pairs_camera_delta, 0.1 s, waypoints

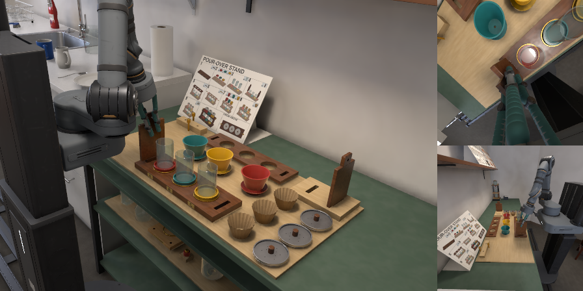R -223 -54 1320, 16 77 62, 69 36 -62, 19. Base. Camera 1500, 5 -89 -46

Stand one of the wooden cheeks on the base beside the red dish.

position x=-1 y=+5 z=+2 rotation rx=-0.1 ry=-0.2 rz=+0.5 grip=-19 | base forward=+0 left=+0 turn_left=+0.0
